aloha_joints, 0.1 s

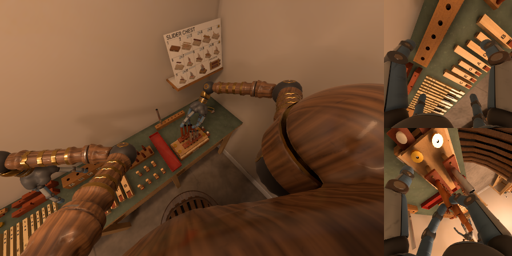R joints 61 75 -111 90 117 -69 -98, 584 -254 957, -29 58 -77, -35 68 64, 195, tips 0 -115 178, 17 0 180, 0 139 161, -15 -1 178. L joints -22 50 84 107 -52 -105 12, 536 541 980, 0 0 -100, 0 -100 0, 195, tips 0 110 179, 110 0 179, 0 -110 179, -110 0 179. Torso joints 484. Base. Head -25 56. Camera 102 -32 1716, 50 -24 -83, -42 -91 0
[-0.376, 0.878, 1.467, 1.873, -0.916, -1.840, 0.203, 1.00, 0.000, 0.110, 0.179, 0.110, 0.000, 0.179, 0.000, -0.110, 0.179, -0.110, 0.000, 0.179, 1.069, 1.310, -1.938, 1.567, 2.037, -1.212, -1.713, 1.00, 0.000, -0.115, 0.178, 0.017, 0.000, 0.180, 0.000, 0.139, 0.161, -0.015, -0.001, 0.178, 0.484, 0.000, 0.000, 0.000, -0.438, 0.980]

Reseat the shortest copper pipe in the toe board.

[-0.376, 0.878, 1.467, 1.873, -0.916, -1.840, 0.203, 1.00, 0.000, 0.110, 0.179, 0.110, 0.000, 0.179, 0.000, -0.110, 0.179, -0.110, 0.000, 0.179, 1.069, 1.310, -1.938, 1.567, 2.038, -1.212, -1.713, 1.00, 0.000, -0.116, 0.178, 0.006, 0.001, 0.174, 0.000, 0.140, 0.161, -0.005, -0.001, 0.173, 0.484, 0.000, 0.000, 0.000, -0.435, 0.980]
